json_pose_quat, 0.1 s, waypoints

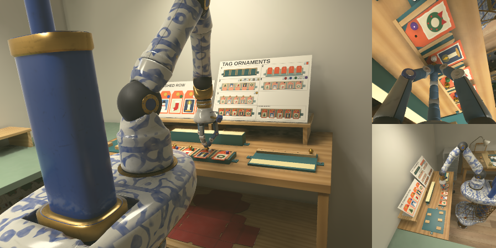R 462 6 901, -1 0 -100, -50 86 0, 0, tips 0 -7 146, 7 4 147, -6 4 147. Base. Camera -490 -428 1248, 85 47 -24, 46 -88 -9
{"arm": {"position": [0.462, 0.006, 0.901], "rotation": [0.004, 0.260, -0.966, -0.001], "gripper": 0.000, "thumb": [0.000, -0.007, 0.146], "index": [0.007, 0.004, 0.147], "middle": [-0.006, 0.004, 0.147]}, "base": [0.000, 0.000, 0.000]}

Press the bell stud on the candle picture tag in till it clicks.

{"arm": {"position": [0.466, -0.015, 0.902], "rotation": [0.004, 0.208, -0.978, -0.002], "thumb": [0.000, -0.009, 0.145], "index": [0.006, 0.003, 0.144], "middle": [-0.006, 0.003, 0.144]}, "base": [0.001, -0.001, 0.000]}
